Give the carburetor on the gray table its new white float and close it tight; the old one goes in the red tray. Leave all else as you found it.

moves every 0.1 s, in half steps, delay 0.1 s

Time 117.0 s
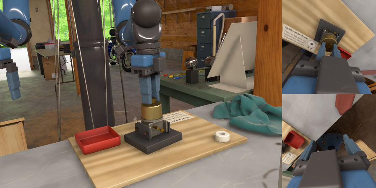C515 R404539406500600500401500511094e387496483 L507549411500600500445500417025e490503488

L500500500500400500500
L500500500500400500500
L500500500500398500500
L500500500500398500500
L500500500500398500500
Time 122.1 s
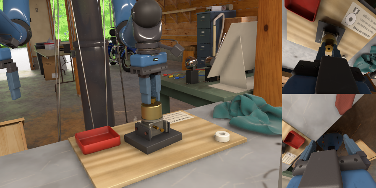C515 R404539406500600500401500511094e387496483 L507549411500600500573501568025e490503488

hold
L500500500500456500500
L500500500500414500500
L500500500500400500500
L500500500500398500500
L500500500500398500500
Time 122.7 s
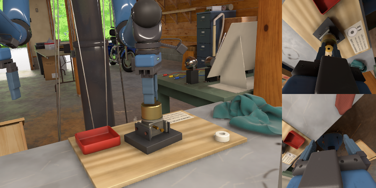C515 R404539406500600500401500511094e387496483 L507549411500600500520500598025e490503488

L500500500500398500500
L500500500500398500500
L500500500500398502500
L500500500500398502500
L500500500500398500500
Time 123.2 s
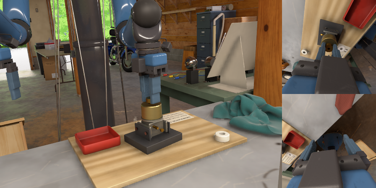C515 R404539406500600500401500511094e387496483 L507549411500600500429500571025e490503488

L500500500500398502500
L500500500500398502500
L500500500500398500500
L500500500500398500500
L500500500500398502500
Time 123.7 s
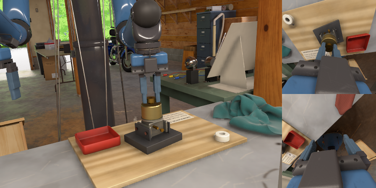C515 R404539406500600500401500511094e387496483 L507549411500600500402500480025e490503488

L500500500500398502500
L500500500500398500500
L500500500500398500500
L500500500498400500500
L500500500498398500500
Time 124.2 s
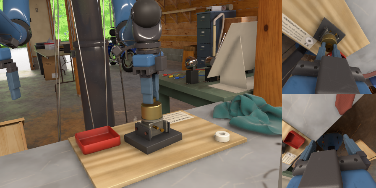C515 R404539406500600500401500511094e387496483 L507549411500600500462500408025e490503488

L500500500500398500500
L500500500500398500500
L500500500498398500500
L500500500498398500500
L500500500500398500500
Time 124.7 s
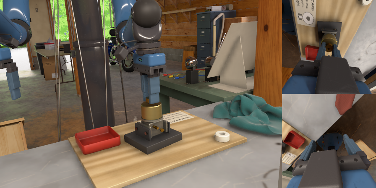C515 R404539406500600500401500511094e387496483 L507549411500600500556500417025e490503488

L500500500500398500500
L500500500498398500500
L500500500500406500512
L500500500500442500500
hold
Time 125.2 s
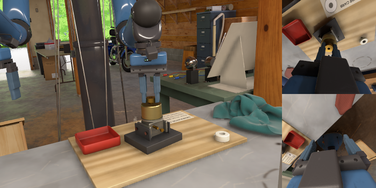C515 R404539406500600500401500511094e387496483 L507549411500600500600500493025e490503488

hold
L500498500500508500500
L498498500500544500500
L500498500500582500500
L500500500500598500500
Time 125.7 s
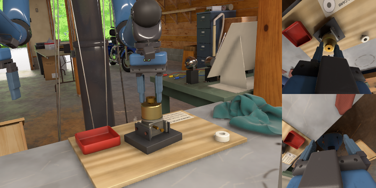C515 R404539406500600500401500511094e387496483 L506548411500600500596500473037e490503488

L500500500500600500500
L500500500500602500500
L500500500500602500500
L500500500500602500500
L500498502500602500500
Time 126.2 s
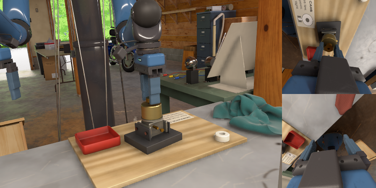C515 R404539406500600500401500511094e387496483 L507549411500600500532500405037e490503488

L500498502500600500500
L500500500500602500500
L500500500500602500500
L500500500500602500500
L500500500500602500500
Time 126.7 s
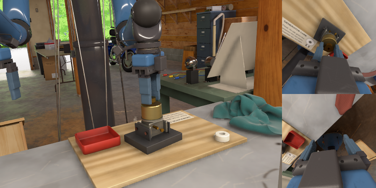C515 R404539406500600500401500511094e387496483 L507549411500600500439500421037e490503488

L500500500500600500500
L500498500500602500500
L498498500500602500500
L499500502500602500500
L500500502500602500500
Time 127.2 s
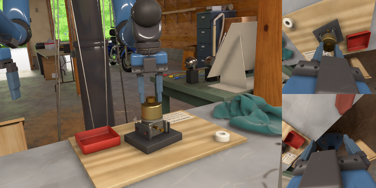C515 R404539406500600500401500511094e387496483 L506549411500600500400500507037e490503488

L500498500500602500500
L500498500500600500500
L500500500500600500500
L500500500500602500500
L500500500498602499500
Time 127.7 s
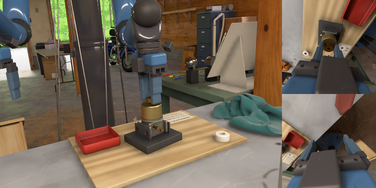C515 R404539406500600500401500511094e387496483 L507549411500600500450500587037e490503488

L500500500498594499500
L500500502500558500500
L500498500500520500500
hold
L500500500500500500479
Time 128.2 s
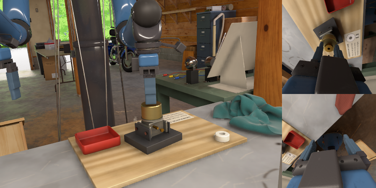C515 R404539406500600500401500511094e387496483 L507548411500600499504501600037e490503488

hold
hold
hold
hold
hold
